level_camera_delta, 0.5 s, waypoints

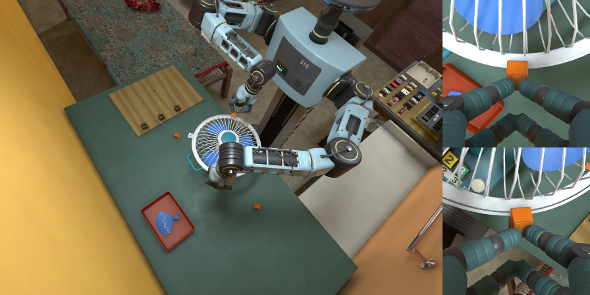R 153 734 547, -21 98 5, -95 -22 21, 1, tips 18 -3 125, 19 15 132, -19 4 130, -19 -5 130. L 73 733 221, -5 100 0, 98 5 -21, 2, tips 18 10 129, 19 -9 129, -19 -5 128, -19 5 128. Base. Camera 971, 10 89 43, 99 -11 0

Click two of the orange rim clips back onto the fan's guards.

R500509500501500499499t500520487i500455463m500461465r500539465 L500510500500500499498t500474483i500539468m500534471r500466471 B500500500
